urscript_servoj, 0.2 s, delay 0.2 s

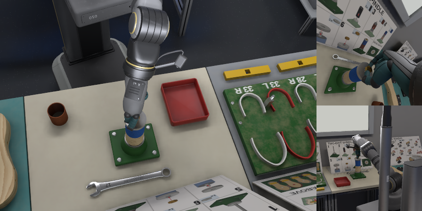R joints -18 48 -46 57 15 53 30, 654 -105 167, 0 0 -100, 74 -67 0, 4, tips 14 27 90, 15 50 91, 5 36 54. Torso joints 521. Camera 941 -248 824, -39 27 -88, 43 90 9
servoj([-0.3170, 0.8388, -0.8009, 1.0002, 0.2573, 0.9168, 0.5199])
rq_move(242)
set_thumb([0.014, 0.027, 0.090])
set_index([0.015, 0.050, 0.091])
set_middle([0.005, 0.036, 0.054])
set_torso([0.521])

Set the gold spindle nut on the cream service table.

servoj([-0.2370, 0.7486, -0.6662, 1.0691, 0.3058, 0.8200, 0.2079])
rq_move(255)
set_thumb([0.016, 0.038, 0.085])
set_index([0.017, 0.038, 0.085])
set_middle([0.005, 0.037, 0.053])
